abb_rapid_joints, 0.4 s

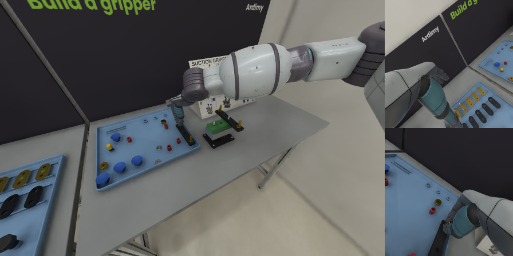R joints 138 44 -112 116 60 -57 69, 734 -85 43, 0 0 -100, 97 26 0, 0, tips 21 45 154, 24 70 156, 8 54 93. L joints 44 82 37 115 88 -104 21, 505 547 357, 0 0 -100, -100 0 0, 119, tips 21 14 152, 30 -130 154, 6 -130 154. Torso joints 363. Base. Head -15 42. Camera 238 -21 439, 72 -19 -67, -26 -97 0
T_ROB_R: MoveAbsJ [138.1,44.5,-112.0,116.2,60.0,-56.9,68.7], vmax, fine, tool0;
T_ROB_R: g_MoveTo 0.0;
T_ROB_R: Set_thumb [21.3,44.9,153.7];
T_ROB_R: Set_index [24.3,69.9,155.6];
T_ROB_R: Set_middle [8.2,54.1,92.5];
T_ROB_L: MoveAbsJ [44.1,81.9,37.2,115.4,88.3,-103.8,21.0], vmax, fine, tool0;
T_ROB_L: g_MoveTo 119.0;
T_ROB_L: Set_thumb [21.4,13.5,151.9];
T_ROB_L: Set_index [29.9,-129.6,153.6];
T_ROB_L: Set_middle [5.7,-130.1,154.5];
Set_torso [362.6];
Set_base [0.0,0.0,0.0];
Set_head [-14.9,41.7];

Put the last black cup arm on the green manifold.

T_ROB_R: MoveAbsJ [139.1,44.6,-111.2,116.3,61.8,-57.8,67.7], vmax, fine, tool0;
T_ROB_R: Set_thumb [22.5,62.4,147.5];
T_ROB_R: Set_index [26.9,53.4,149.3];
T_ROB_R: Set_middle [9.2,53.3,85.5];
T_ROB_L: MoveAbsJ [44.2,81.8,37.3,115.4,88.3,-103.9,20.9], vmax, fine, tool0;
Set_base [0.1,0.1,0.0];
Set_head [-14.8,41.7];
